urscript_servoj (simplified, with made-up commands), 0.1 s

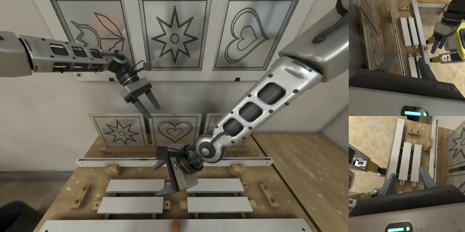R joints 125 7 -143 128 -29 -8 -69, 292 47 994, 0 63 -78, 92 31 24, 62. L joints 114 27 -125 72 -23 74 -86, 488 82 1113, -28 -55 -79, -93 36 7, 62. Torso joints 484. Base. Head 0 38. Camera 126 0 1370, 79 0 -61, 0 -100 0
right: servoj([2.1787, 0.1252, -2.4897, 2.2415, -0.5080, -0.1370, -1.1993])
right: rq_move(111)
left: servoj([1.9843, 0.4710, -2.1741, 1.2502, -0.3966, 1.2957, -1.4948])
left: rq_move(112)
set_torso([0.484])
set_base([0.000, 0.000, 0.0000])
set_head([0.0006, 0.6614])

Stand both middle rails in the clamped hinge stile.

right: servoj([2.0721, 0.0142, -2.5640, 2.2713, -0.2405, -0.3742, -1.3632])
left: servoj([1.9248, 0.5353, -2.1496, 1.3113, -0.3850, 1.1896, -1.3914])
set_base([0.000, 0.000, -0.0001])
set_head([-0.0009, 0.6645])
